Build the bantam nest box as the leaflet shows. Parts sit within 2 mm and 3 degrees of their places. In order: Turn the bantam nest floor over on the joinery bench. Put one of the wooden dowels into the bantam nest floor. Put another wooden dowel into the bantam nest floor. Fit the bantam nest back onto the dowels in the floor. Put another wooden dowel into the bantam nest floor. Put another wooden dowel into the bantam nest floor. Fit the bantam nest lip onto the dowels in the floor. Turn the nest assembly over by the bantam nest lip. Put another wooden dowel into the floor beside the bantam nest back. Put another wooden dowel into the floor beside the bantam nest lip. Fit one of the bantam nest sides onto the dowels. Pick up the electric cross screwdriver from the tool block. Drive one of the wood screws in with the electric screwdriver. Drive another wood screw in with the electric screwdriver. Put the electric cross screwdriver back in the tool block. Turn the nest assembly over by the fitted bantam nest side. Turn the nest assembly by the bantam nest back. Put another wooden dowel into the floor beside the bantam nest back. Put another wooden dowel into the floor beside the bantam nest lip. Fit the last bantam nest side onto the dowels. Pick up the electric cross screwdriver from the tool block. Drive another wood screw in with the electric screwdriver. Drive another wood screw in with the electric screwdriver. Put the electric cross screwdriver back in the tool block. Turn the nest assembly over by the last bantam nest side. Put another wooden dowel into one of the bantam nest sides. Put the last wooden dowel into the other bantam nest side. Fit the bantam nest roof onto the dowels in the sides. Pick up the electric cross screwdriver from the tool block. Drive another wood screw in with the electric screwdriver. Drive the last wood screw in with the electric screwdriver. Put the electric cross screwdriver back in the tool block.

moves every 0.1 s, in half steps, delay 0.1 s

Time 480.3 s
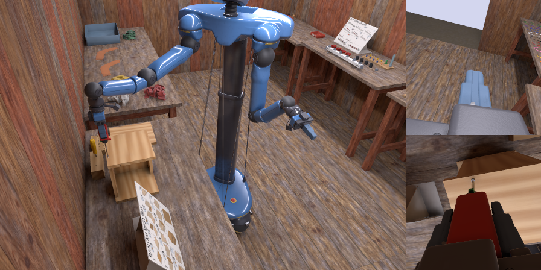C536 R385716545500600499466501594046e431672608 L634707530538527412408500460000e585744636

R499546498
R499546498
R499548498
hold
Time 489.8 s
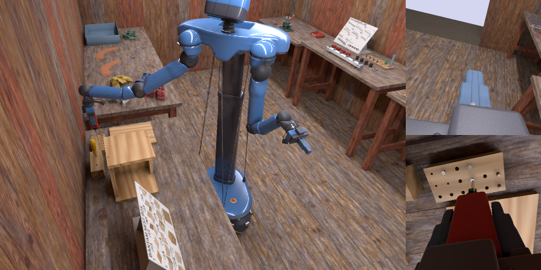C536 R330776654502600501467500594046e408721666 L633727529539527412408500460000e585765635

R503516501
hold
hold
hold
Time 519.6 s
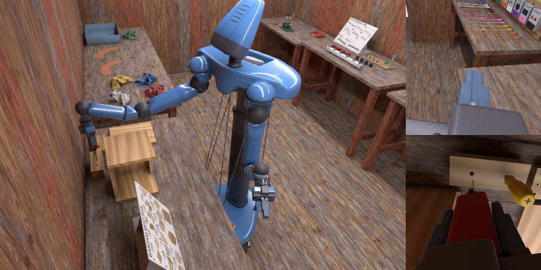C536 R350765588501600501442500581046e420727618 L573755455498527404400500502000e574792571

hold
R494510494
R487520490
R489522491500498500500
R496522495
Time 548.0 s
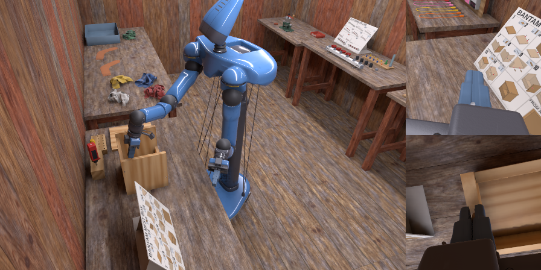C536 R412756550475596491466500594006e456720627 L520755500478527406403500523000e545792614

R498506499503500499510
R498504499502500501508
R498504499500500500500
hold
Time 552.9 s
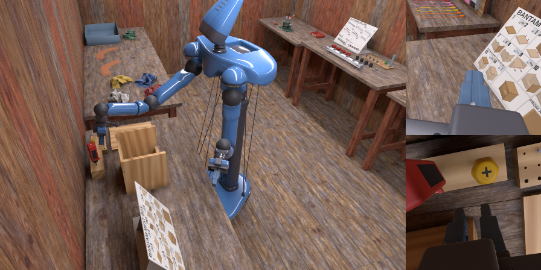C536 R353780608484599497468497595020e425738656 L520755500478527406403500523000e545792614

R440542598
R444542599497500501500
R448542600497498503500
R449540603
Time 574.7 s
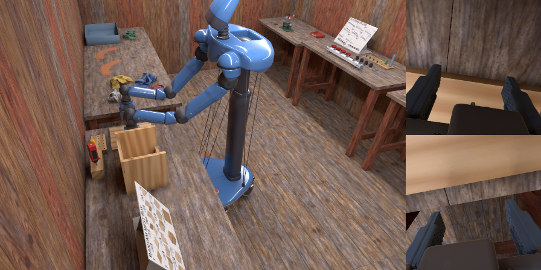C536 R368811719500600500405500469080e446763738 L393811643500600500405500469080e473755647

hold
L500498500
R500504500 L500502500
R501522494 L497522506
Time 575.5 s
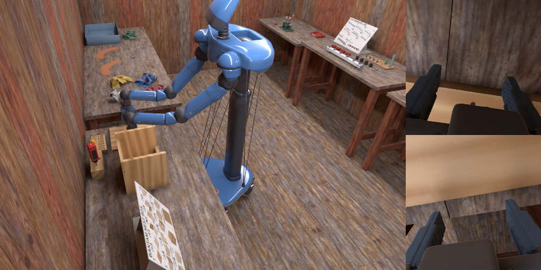C536 R369818717500600500405500469080e446763737 L393819645500600500405500470080e472754648

R504510486 L496510514
R506500485 L495502518
R506498485 L496500516
R504498484 L496498516
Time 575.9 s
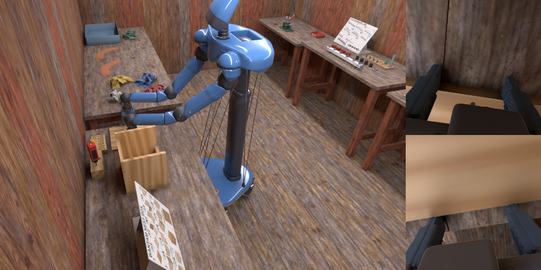C536 R370822715500600501405500469080e447763736 L392822647500600499405500469080e471753649

L496498516502500500500
hold
hold
R504472484 L496472516
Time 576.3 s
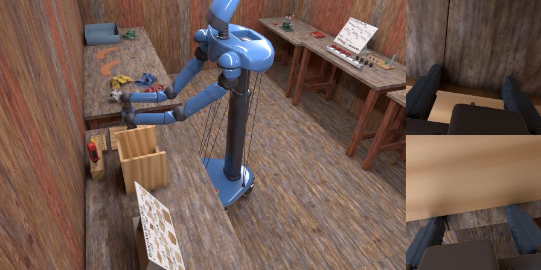C536 R370822715500600502405500469080e447763736 L392822647501600498405500469080e471752649

R505446482 L496446516
R503430482497498504500 L497432518505498507500
R501426482497494508500 L501432518507494511500
R497418479498490512500 L507434521508490515500
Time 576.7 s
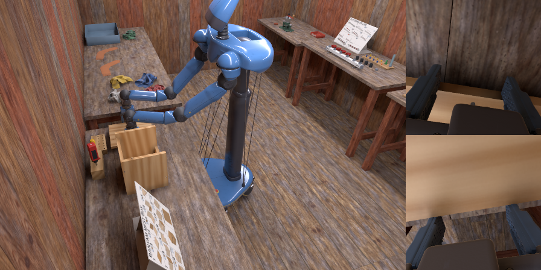C536 R369811715497600503405498468080e447763736 L392813647499600499405499468080e474756649

R493412479500488516500 L509434521509488521500
R493408477501486520500 L509436523509486523500
R493406477501484520500 L507436523509486523500
R493408477501484520500 L507434523510486526500
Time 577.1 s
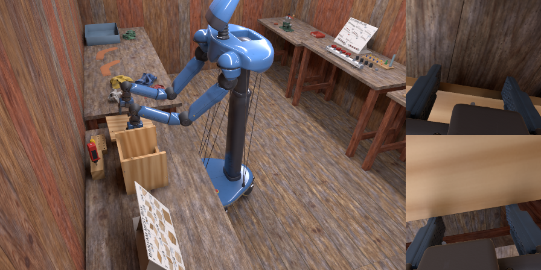C536 R366792714483598505410486459080e447763734 L395800648485599501410487459080e482764649

R495412477501486518500 L505436523511488524500
R497422477502486516500 L503442523509488521500
R501434478500488514500 L501450522507490519500
R503448480499490510500 L499458520506494515500
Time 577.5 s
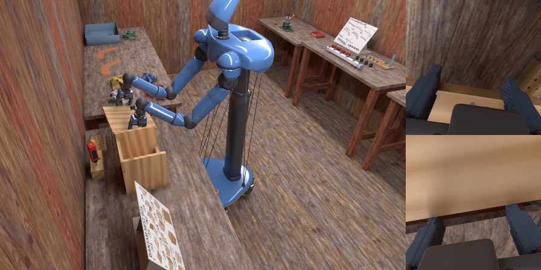C536 R363775712468594506417475449080e446761731 L397789650470595503417476449080e487768650

R505460480497492506500 L497466520506496513500
R506478483497496504500 L495476518
R508492485 L496484516505500507500
R510498485496498497500
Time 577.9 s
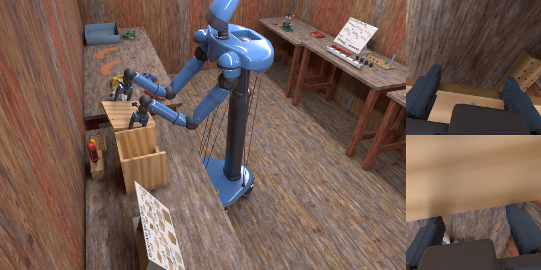C536 R363768711462592506421471446080e446760730 L398785651465594502421472446080e488769650

hold
R510500487 L494486515
R510494487 L494480515
R510484487e500484498 L494470515e495480503
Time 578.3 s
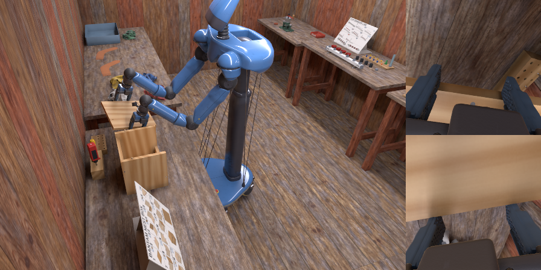C536 R362767711462592506421471446080e445760730 L398785651465594503421472446080e488769650

R510470487e502470498 L494458515e497466504
R510460485e503460496 L496448516e497458504
R512452486e499458496 L496440514e493456503
R510452485e499458496 L496438514e493456503
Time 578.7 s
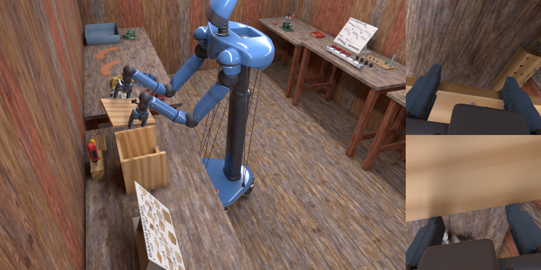C536 R362760711462592506421472446080e445752730 L398777651465594503421472446080e488760650

R510458487e501460496 L494446515e495458503
R510460487e502460498 L494450515e495458503
R510460487e502460498 L494448515e495458503
R510460487e501460496 L494446515503502505500e495456503
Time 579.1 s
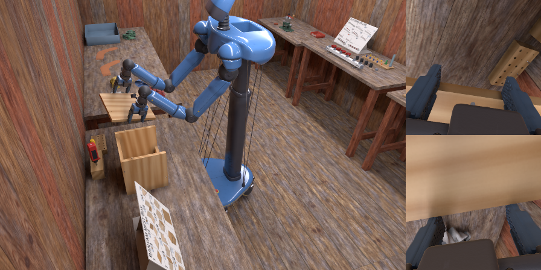C536 R363750711463593506421472446080e445743730 L398768651465594503421472446080e488752650

R510458487e501460496 L494446515e495456503
R510458485e501460496 L494446515e498458502
R510462485e503462496 L494450513e498460502
R508464485e502462498 L494452513e498460502
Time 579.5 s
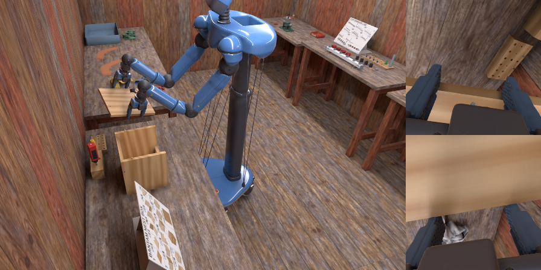C536 R363741711463593506421472446080e445734730 L398758651465594503421472446080e488742650

R510462487e502462498 L494450515e497458504
R510460487e502460498 L496448516e497458504
R510458487e501460496 L496446516e497458504
R510460485e501460496 L494448515e498458502
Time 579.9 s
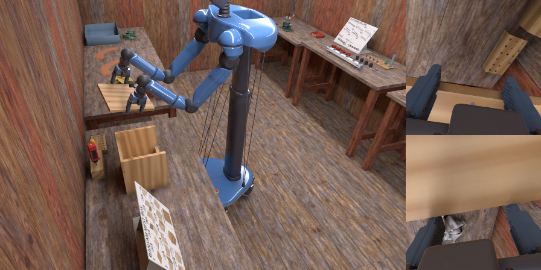C536 R363734711463593506421472446080e445727730 L398751651465594503421472446080e488736650

R510464485e504462499 L494452515e500460502
R510476485e508468499 L494462515e502464502
R510488487e506482499 L494476515e502478502
hold
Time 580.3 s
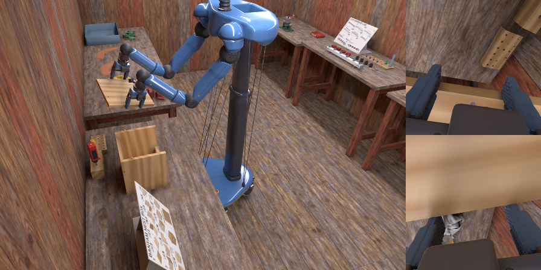C536 R362726711462592506421471446080e445719730 L398743651465594503421472446080e488727650

hold
hold
hold
hold
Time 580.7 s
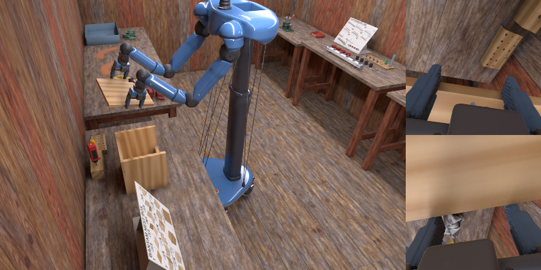C536 R362726711463593506421472446080e445718730 L398743651465594503421472446080e488727650

hold
B500500506
R510500485 B500500515
B499499525
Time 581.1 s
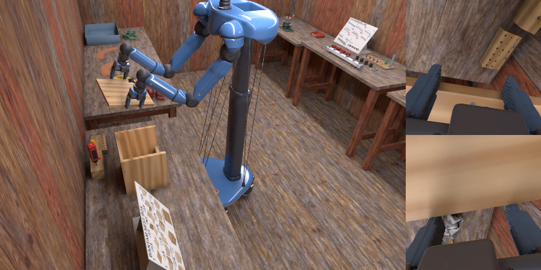C536 R362726708462593505422471444080e445718728 L399743648465594502422472444080e490727649

B499499533
L496486511 B500500542
B500500550
B499500556
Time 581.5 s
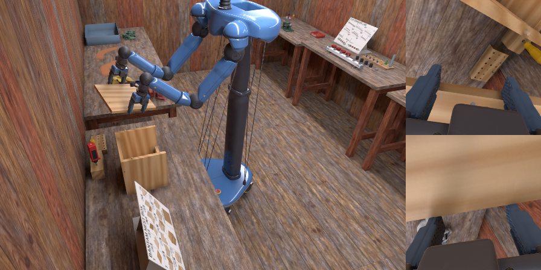C536 R364726689462593501428471436080e444718720 L406743634465594498428472436080e495727645

B499499562
B500499568
B500499573
B499500576
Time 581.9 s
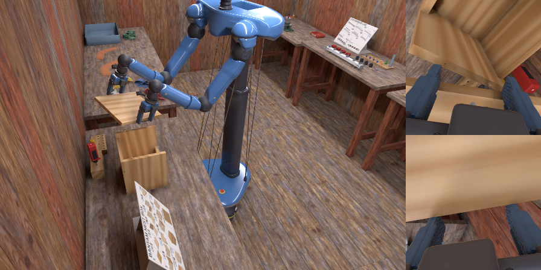C536 R371726654463593494442471423080e443718702 L424743608466594491442472423080e508727638

B499500578
B499499579
B499499579
B499499578
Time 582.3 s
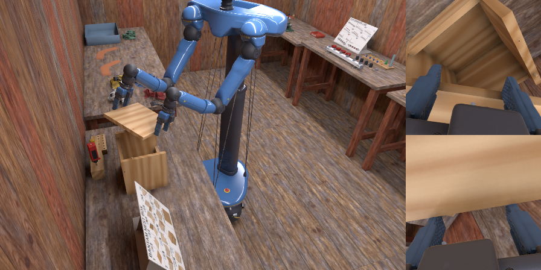C536 R393726610466593484465472411080e450718673 L456743580470594482465472411080e531727631

B499500575
B500500572
B500499567
B499499562
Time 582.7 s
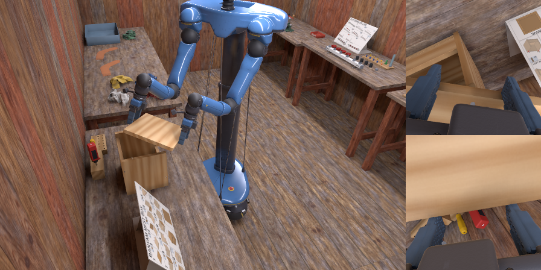C536 R418726580470592477486472405080e460718654 L487743565474594476486472405080e549727631

B499500556
B500500550
B500499541
B499499533
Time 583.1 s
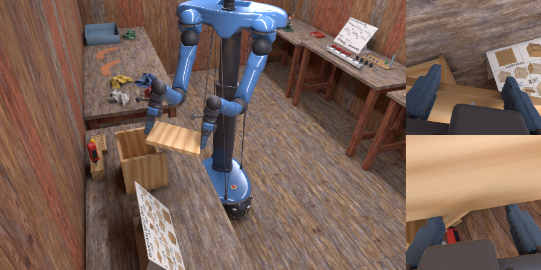C536 R440726563474592472501472404080e470718642 L510743558478594472501472404080e561727634

B500500524
B500500515
hold
hold
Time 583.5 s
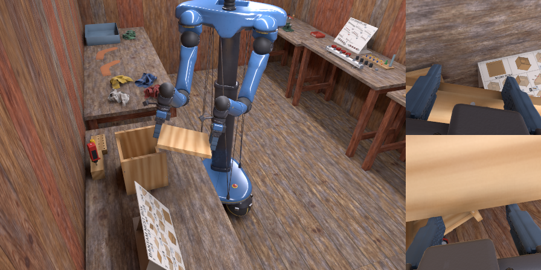C536 R448726558475592471506472404080e473718639 L518743557480594471506472404080e564727635

hold
B500500501
hold
hold
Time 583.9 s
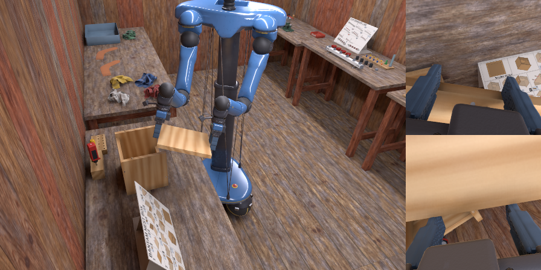C536 R447726558476593471506471404080e473718639 L517743557480594471506472404080e564727635

hold
hold
hold
R492506508504496494500 L462490518502498504500
R470514510508492492500 L438494534505494502500
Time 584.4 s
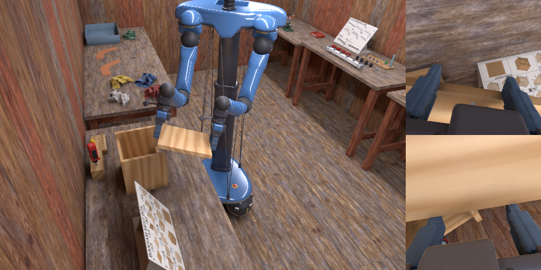C536 R447726558476593471507472404080e472718639 L517743557480594471506472404080e563726635

R453522517509490490500 L421496544507492501500
R444526521511490489500 L412498550509492501500
R438528524512488488500 L406496555508490499500
R436528524512488488500 L405496557508490499500
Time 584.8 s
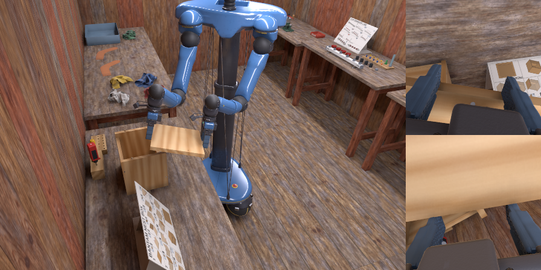C536 R433731561481595476513479403080e464717640 L503746567486596478512479403080e555724637

R439530525512488488500 L404496555509490501500
R442530527512488488500 L406496555509490501500
R440530527515488489500 L404496555509490501500
R440530527515488489500 L403494553509490501500
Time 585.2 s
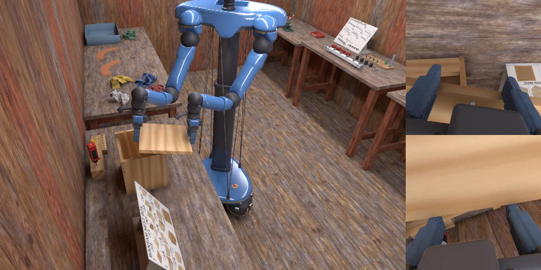C536 R415737566488598483521486403080e454713641 L485748579493599485520487403080e543718639

R440530527514488488500 L402494552509490501500
R440530527514488488500 L402494552509490501500
R442530528515488489500 L402494552509490501500
R447530529513490490500 L407494547507490501500
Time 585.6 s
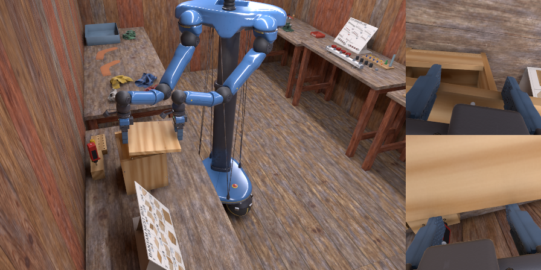C536 R398744571494599492529494404080e443706640 L467750591499600494528495404080e531707639

R457528527511492491500 L417494539505492502500
R470526521511492491500 L431496531503492503500
R489530515 L453504517
R506532510 L471512503499498507500
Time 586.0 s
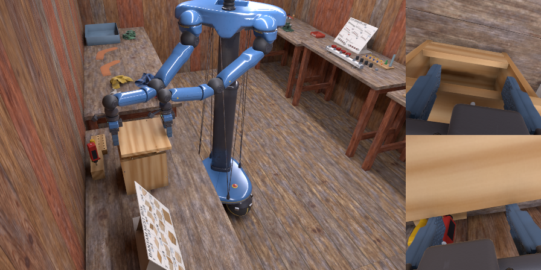C536 R386750575497600498535499406080e437699639 L454752600503600501535500406080e521696640

R516520506504500494500 L483508496
R519506505
L485486495
hold
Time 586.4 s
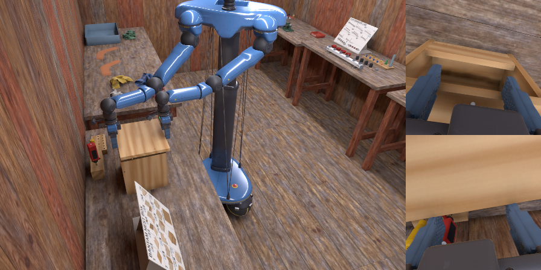C536 R385754575498600498535499406080e436699639 L453756600503600501535500406080e521695640

hold
hold
hold
R518502506
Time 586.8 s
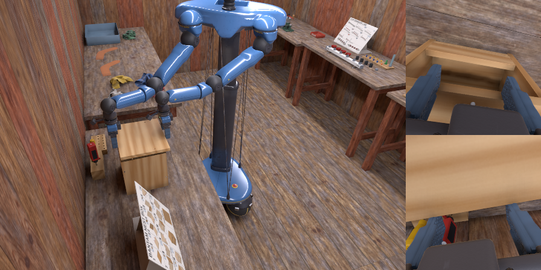C536 R385754575498600498535499406080e436699639 L453756600503600501535500406080e521695640

R517508504503502492500 L484488492497500503500
R516514502504502490500 L483490490496502502500
R517512504 L484490492
R518508506 L484492494
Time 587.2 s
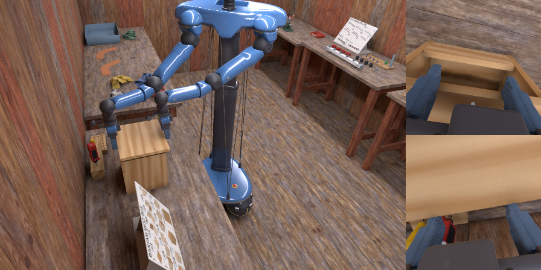C536 R385756575500600499535499406080e435696638 L453756600505600501534500406080e519691639

R518508506 L485494495496500506500
R519508505 L485496495
R519508505 L485496495
R518508506 L485494495
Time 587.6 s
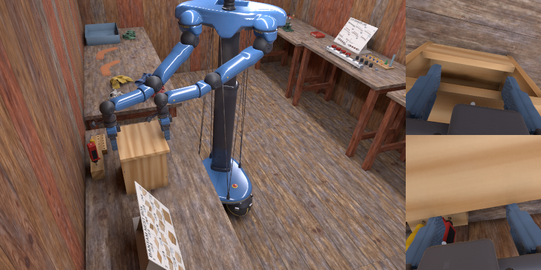C536 R385757575500600499535499406080e435696638 L453758600505600502535500406080e519690639

hold
hold
hold
R518516506 L485498495
R518522506 L485504495
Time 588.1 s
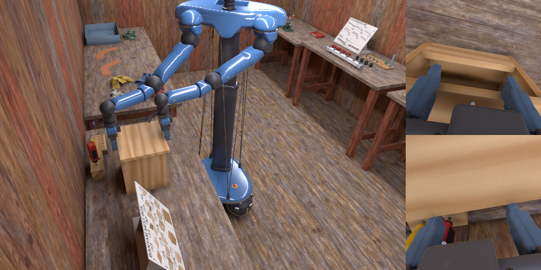C536 R385758575500600499535499406080e435696638 L453758600505600501535500406080e519690639

R518520506 L485502495
R516518506
R510514502 L490494498
R502510499 L500492500
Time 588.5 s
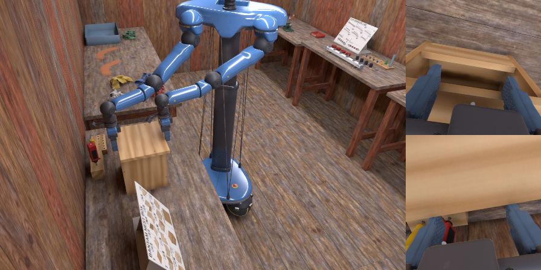C536 R385758575499600499535499406080e435695638 L453759600504600501535499406080e519689639

R492502497 L510496504
R483490496 L518500508
R488486498 L516502506
hold
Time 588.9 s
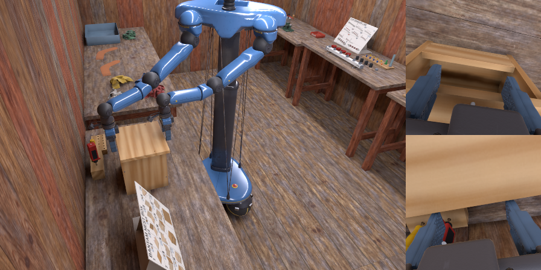C536 R383758574502600500534500406080e431686635 L455759601502600500534499406080e523699641

hold
R498500501
hold
hold
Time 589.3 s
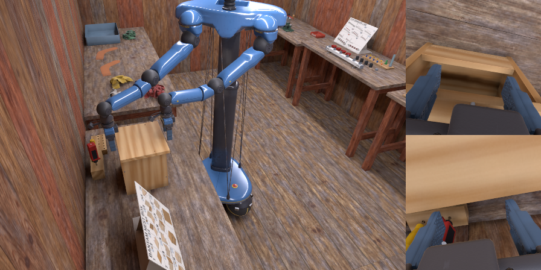C536 R383758574502600500534500406080e431685635 L455759601502600500534499406080e523699641

hold
hold
L503498501
R501498502 L503498501
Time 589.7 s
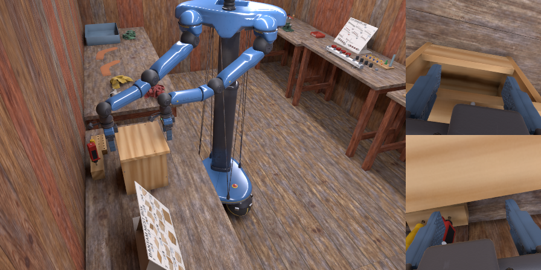C536 R383758574502600500534500406080e431685635 L455759601502600500534499406080e523700641

hold
hold
hold
R500482500 L501476502
